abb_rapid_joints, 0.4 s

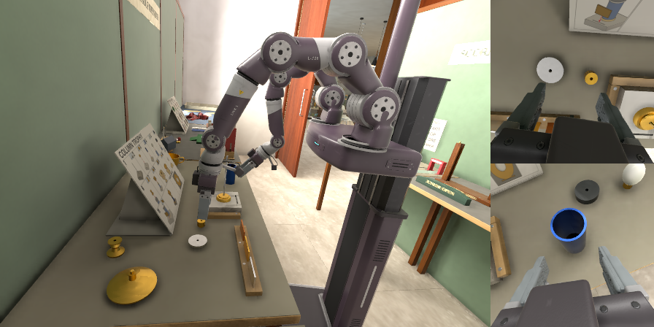R joints 5 28 79 86 -1 -55 0, 394 -213 71, 65 -4 -76, -6 -100 0, 78. L joints 3 44 38 73 1 21 -1, 494 207 98, 7 0 -100, 6 -100 1, 78. Torso joints 830. Base. Camera 390 859 484, -1 -94 -33, -99 -3 11
T_ROB_R: MoveAbsJ [4.7,28.4,79.0,86.1,-1.0,-54.6,-0.5], vmax, fine, tool0;
T_ROB_R: g_MoveTo 78.0;
T_ROB_L: MoveAbsJ [2.7,44.4,37.8,73.3,1.3,20.5,-0.5], vmax, fine, tool0;
T_ROB_L: g_MoveTo 78.5;
Set_torso [829.6];
Set_base [0.0,0.0,0.0];

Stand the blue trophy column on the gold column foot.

T_ROB_R: MoveAbsJ [4.6,28.4,79.0,86.2,-0.9,-54.6,-0.5], vmax, fine, tool0;
T_ROB_L: MoveAbsJ [4.8,49.2,33.3,68.0,0.4,29.7,0.1], vmax, fine, tool0;
Set_base [0.0,-0.1,0.0];
